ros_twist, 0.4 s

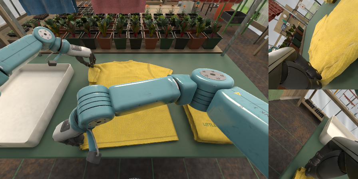R 308 182 38, 0 -1 -100, 0 100 -1, 0, tips 15 42 125, 21 50 126, 2 47 125. L 696 232 47, 24 -11 -96, -27 95 -18, 0, tips 14 -38 125, 22 -49 125, 5 -49 127. Base. Head 0 50. Camera 198 0 436, 64 0 -77, 0 -100 0

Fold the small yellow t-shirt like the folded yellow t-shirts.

right_twist: {linear: {x: -0.001, y: 0.019, z: -0.020}, angular: {x: 0.00, y: 0.00, z: 0.00}}
right_gripper: {position: 0.000}
right_thumb: {thumb_x: 0.000, thumb_y: 0.000, thumb_z: 0.000}
right_index: {index_x: 0.000, index_y: 0.000, index_z: 0.000}
right_middle: {middle_x: 0.000, middle_y: 0.000, middle_z: 0.000}
left_twist: {linear: {x: 0.003, y: 0.031, z: -0.035}, angular: {x: -0.05, y: 0.00, z: 0.00}}
left_gripper: {position: 0.000}
left_thumb: {thumb_x: 0.000, thumb_y: 0.000, thumb_z: 0.000}
left_index: {index_x: 0.000, index_y: 0.000, index_z: 0.000}
left_middle: {middle_x: 0.000, middle_y: 0.000, middle_z: 0.000}
cmd_vel: {linear: {x: 0.000, y: 0.000}, angular: {z: 0.000}}
head: {pan: 0.00, tilt: 0.00}
